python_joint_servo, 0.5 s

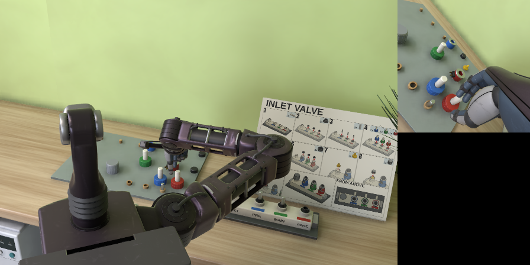R joints 111 73 -109 127 59 -80 81, 456 -293 106, 0 0 -100, 91 -42 0, 20, tips 13 23 105, 20 56 105, 5 56 105, -8 34 55, -18 32 50. Torso joints 659. Base. Camera -581 62 877, 79 -33 -51, -36 -93 5
arm.servo_j([1.933, 1.277, -1.897, 2.208, 1.026, -1.403, 1.414])
arm.gripper.move(0.020)
arm.move_thumb(0.013, 0.023, 0.105)
arm.move_index(0.020, 0.056, 0.105)
arm.move_middle(0.005, 0.056, 0.105)
arm.move_ring(-0.008, 0.034, 0.055)
arm.move_little(-0.018, 0.032, 0.050)
torso.move(0.659)
base.move(0.000, 0.000, 0.000)

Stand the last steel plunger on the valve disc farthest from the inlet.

arm.servo_j([1.980, 1.149, -2.057, 2.171, 0.986, -1.342, 1.564])
arm.gripper.move(0.021)
arm.move_index(0.020, 0.056, 0.106)
arm.move_middle(0.005, 0.056, 0.106)
